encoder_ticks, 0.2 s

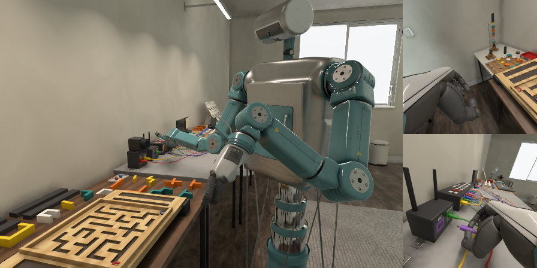R joints 23 7 67 85 -51 -55 90, 252 -734 45, 28 -50 -82, -75 -65 14, 0, tips 18 35 106, 19 56 109, 6 45 63. L joints 30 20 -20 116 0 -98 77, 540 238 190, 32 -27 -91, -65 -76 0, 10, tips 17 -29 106, 17 -65 108, 7 -44 74. Torso joints 352. Base. Camera 810 702 436, -48 -86 -18, -87 49 0
2312,2127,2809,3010,1466,1417,3069,0,18,35,106,19,56,109,6,45,63,2392,2280,1825,3365,2046,929,2930,10,17,-29,106,17,-65,108,7,-44,74,352,0,0,2048

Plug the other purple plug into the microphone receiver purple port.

2330,2153,2803,2944,1431,1433,3114,0,21,52,95,23,39,97,6,45,63,2392,2280,1826,3365,2046,929,2930,10,17,-30,106,17,-64,108,7,-44,74,352,0,0,2048
